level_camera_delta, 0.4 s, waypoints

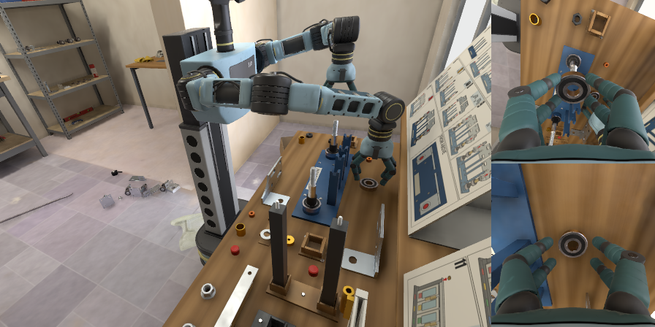R 336 500 638, 0 100 0, 89 0 -45, 54, tips 19 -36 131, 19 35 131, -19 35 131, -19 -35 131. L 271 332 815, 0 100 0, 98 0 -18, 32, tips 19 24 130, 19 -25 130, -19 -25 130, -19 25 130. Base. Camera 543, -5 55 83, 100 10 0

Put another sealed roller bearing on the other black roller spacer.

R500526502500499500501t500500500i500500500m500500500r500500500 L500500500500500499485t499484495i502528488m502528488r502472489 B500500500
